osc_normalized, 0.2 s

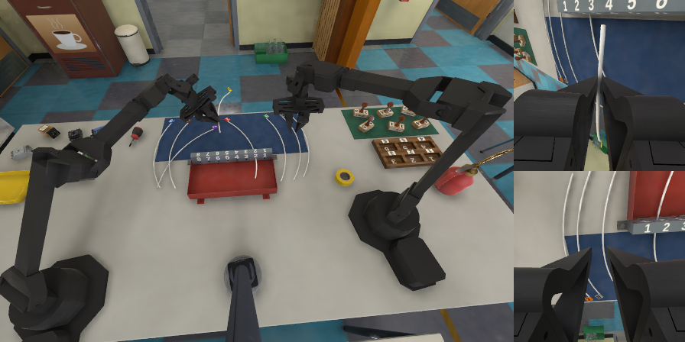R 381 -253 147, 0 2 -100, 15 99 2, 16. L 495 -12 137, -1 -61 -79, 12 78 -61, 2. Camera -91 -16 654, 55 -13 -83, -23 -97 0

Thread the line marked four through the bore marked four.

[0.001, 0.000, 0.002, 0.000, 0.000, 0.000, 0.52, 0.027, -0.130, -0.258, 0.002, 0.010, -0.009, 1.00]
